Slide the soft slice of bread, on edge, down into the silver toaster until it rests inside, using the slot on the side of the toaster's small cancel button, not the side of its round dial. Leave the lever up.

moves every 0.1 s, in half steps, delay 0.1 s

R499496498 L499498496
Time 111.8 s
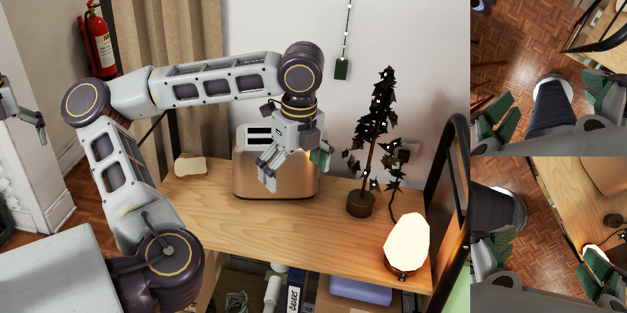C537 R529637410499600499588501548112e434605424 L381632430499600499588501548112e319590352

R508496500501498496500e497494495
R522496509504494493500e498472487
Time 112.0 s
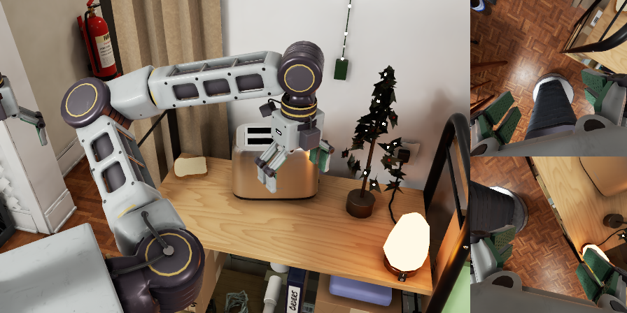C537 R529637410500600499588500548112e433605423 L381632430499600499588501548112e319590352

R542494519510490488500e506464487 L499496498
R562492529512486483500e521474498
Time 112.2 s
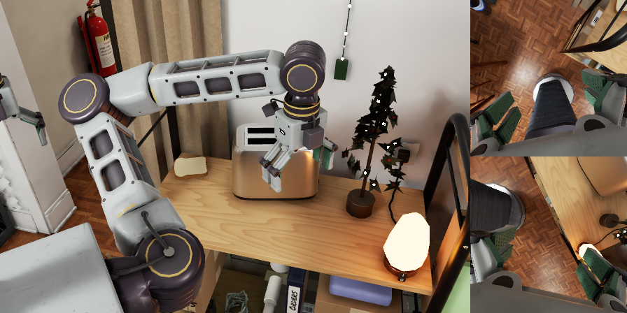C537 R533637412504600502586495551112e434600422 L381632430499600499588501548112e319590352

R575494535515484479500
R578494539515482477500
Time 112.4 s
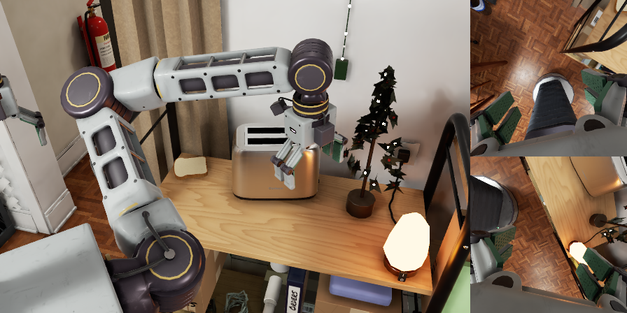C537 R543637417512599509581485557112e438598423 L381632430499600499588501548112e319590352

R578492539515482477500
R576492538515482477500
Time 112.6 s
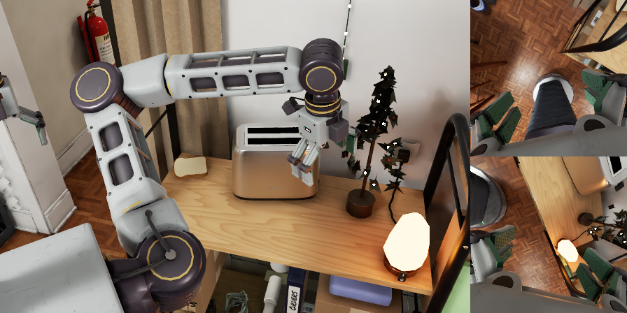C537 R552636422519597515575476561112e442597424 L381632430499600499588501548112e319590352

R564492530515484479500
R549492523512488483500
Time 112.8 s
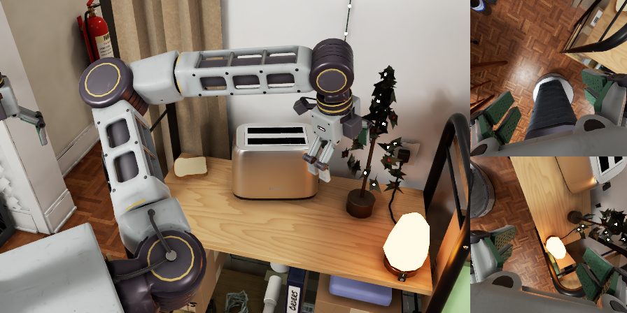C537 R557636424523595519571470564112e445595425 L381632430499600499588501548112e319590352

R528494513507494490500
R511496504504498495500
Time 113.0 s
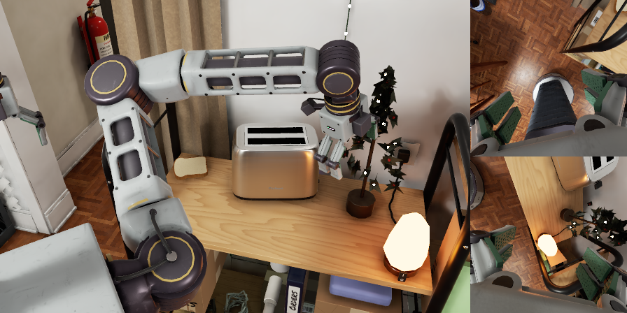C537 R561636426526594522568466565112e447595425 L381632430499600499588501548112e319590352

hold
hold
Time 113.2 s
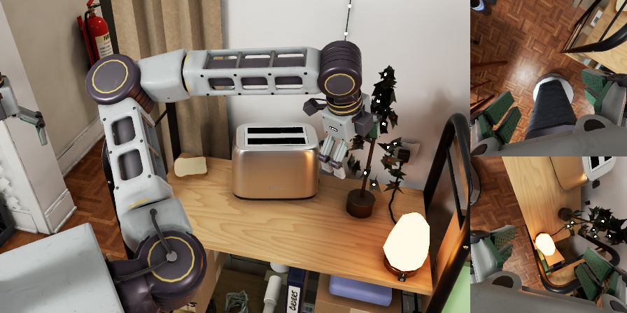C537 R561636426527594523568465565112e447595425 L381632430499600499588501548112e319590352

hold
hold
hold
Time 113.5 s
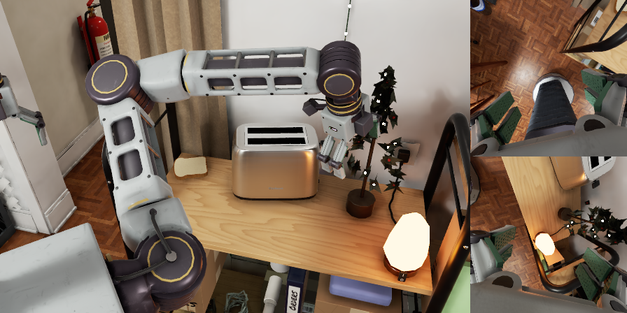C537 R561636426527594523568465565112e447595425 L381632430499600499588501548112e319590352

R497494495
hold
R499494496
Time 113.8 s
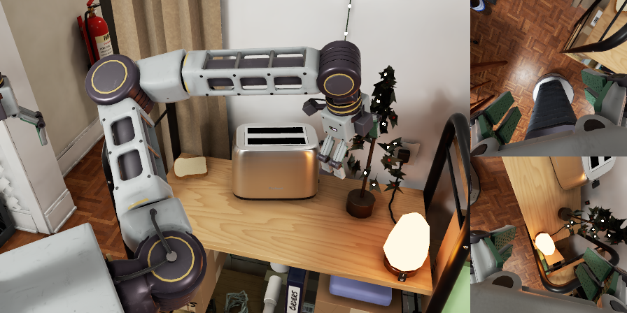C537 R561635426527594523568465565112e447595425 L381632430499600499588501548112e319590352

hold
hold
R496490501495498488500
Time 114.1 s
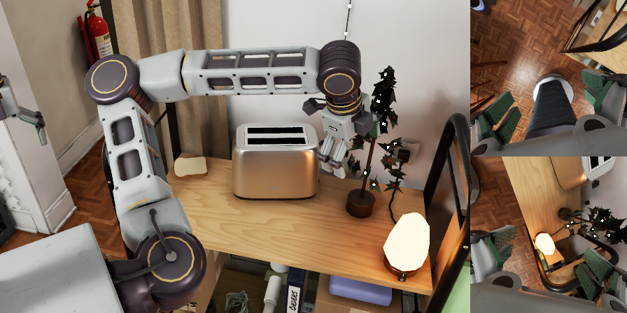C537 R561635426527594523568465565112e447594425 L381632430499600499588501548112e319590352

R492482506492496479500
R486476510488494469500
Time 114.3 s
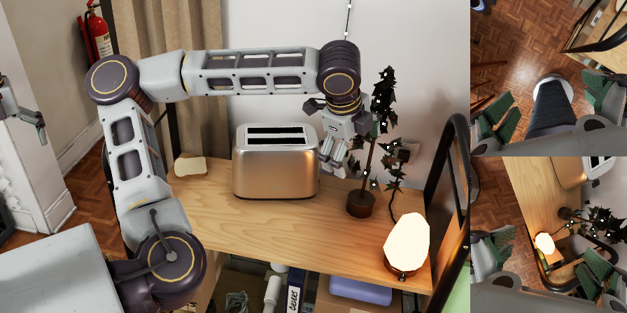C537 R560634427534592520564462567112e443598425 L381632430499600499588501548112e319590352

R486472510487494467500
R485470514486494464500
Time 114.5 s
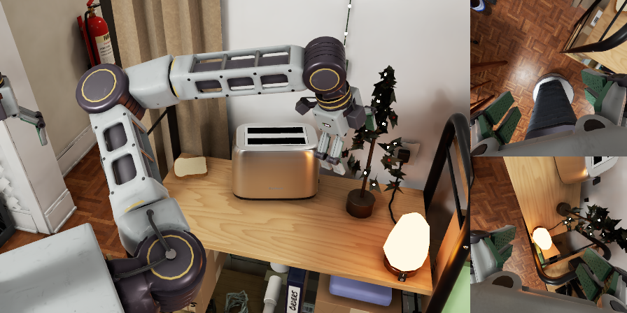C537 R559632428542589518559459569112e436604425 L381632430499600499588501548112e319590352

R486470517486494464500
R485466521486494462500
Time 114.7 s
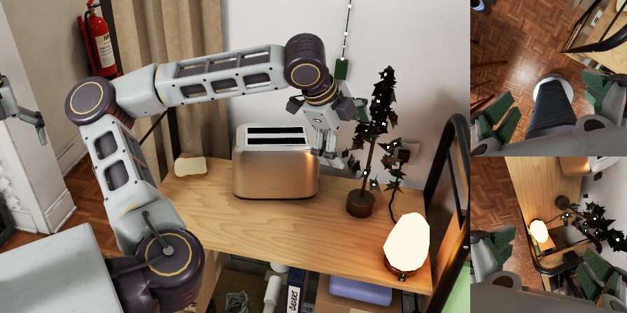C537 R558629430552584514552455573112e430611424 L381632430499600499588501548112e319590352

R483464522486496464500
R480464525486498464500
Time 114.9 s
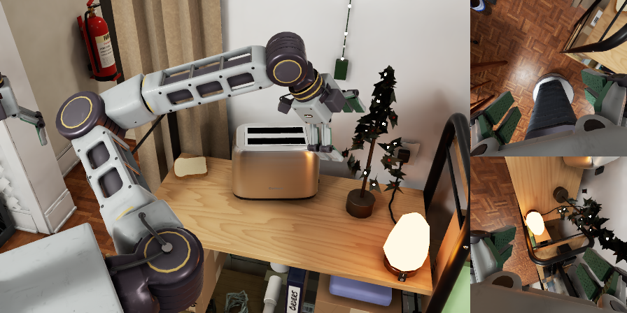C537 R556625433565575510542453577112e425618423 L381632430499600499588501548112e319590352

R479464527486498462500
R480466530486498462500
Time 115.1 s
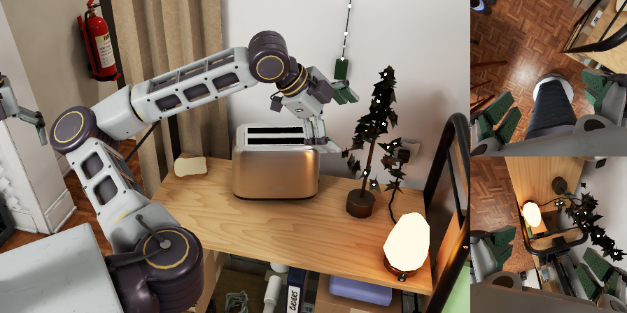C537 R554622435572569508537452579112e421626421 L381632430499600499588501548112e319590352

R480466530488498463500
R480468530488496463500
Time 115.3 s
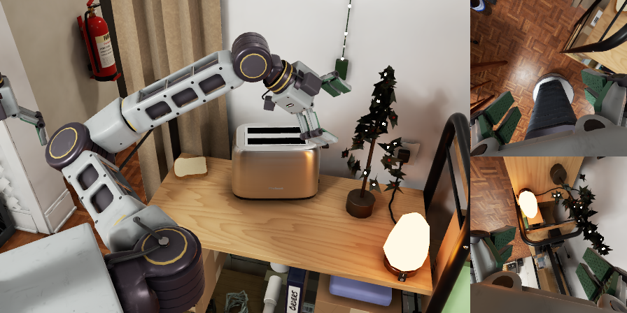C537 R552619439581558505530451582112e419635419 L381632430499600499588501548112e319590352

R479470529488496463500e480574477
R480472530490494464500e482572476
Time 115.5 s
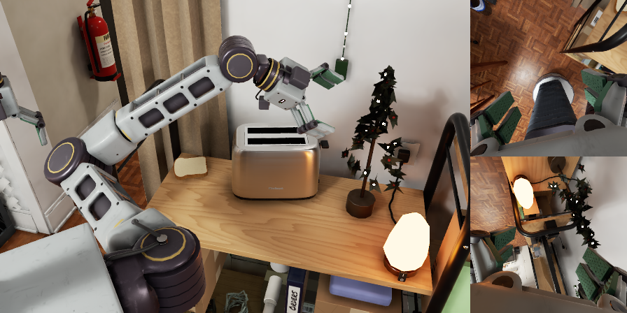C537 R550616442588547504522452585112e416642417 L381632430499600499588501548112e319590352

R481474528490494464500e487574475
R482478524491492462500
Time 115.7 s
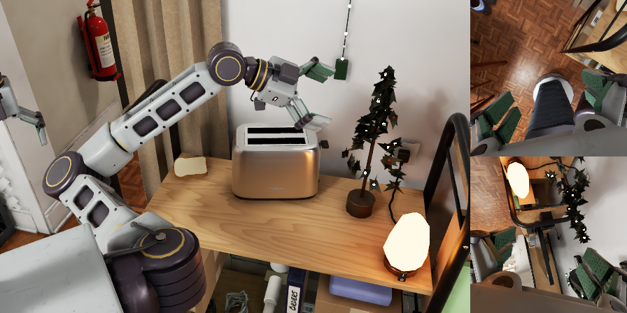C537 R548613446594535505514453587112e415649415 L381632430499600499588501548112e319590352

R482480524491490462500e504590474
R483480522490490464500e525606480
